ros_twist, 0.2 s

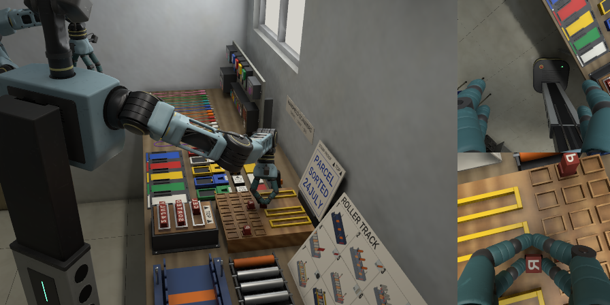R 395 -485 37, -42 -17 -89, -38 93 1, 0, tips 19 -7 127, 19 4 126, -19 15 130, -19 -15 130. L 352 213 394, 0 0 -100, 0 -100 0, 112, tips 19 66 131, 19 -66 131, -19 -66 131, -19 66 131. Base. Camera -768 -871 911, 79 36 -49, 42 -91 2

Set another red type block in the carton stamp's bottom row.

right_twist: {linear: {x: -0.005, y: 0.009, z: 0.092}, angular: {x: 0.00, y: 0.00, z: 0.00}}
right_gripper: {position: 0.009}
right_thumb: {thumb_x: 0.000, thumb_y: -0.092, thumb_z: 0.047}
right_index: {index_x: 0.000, index_y: 0.137, index_z: 0.077}
right_middle: {middle_x: 0.000, middle_y: 0.135, middle_z: 0.077}
right_ring: {ring_x: 0.000, ring_y: -0.135, ring_z: 0.077}
left_twist: {linear: {x: 0.000, y: 0.000, z: 0.000}, angular: {x: 0.00, y: 0.00, z: 0.00}}
left_gripper: {position: 0.112}
left_thumb: {thumb_x: 0.000, thumb_y: 0.000, thumb_z: 0.000}
left_index: {index_x: 0.000, index_y: 0.000, index_z: 0.000}
left_middle: {middle_x: 0.000, middle_y: 0.000, middle_z: 0.000}
left_ring: {ring_x: 0.000, ring_y: 0.000, ring_z: 0.000}
cmd_vel: {linear: {x: 0.000, y: 0.000}, angular: {z: 0.00}}
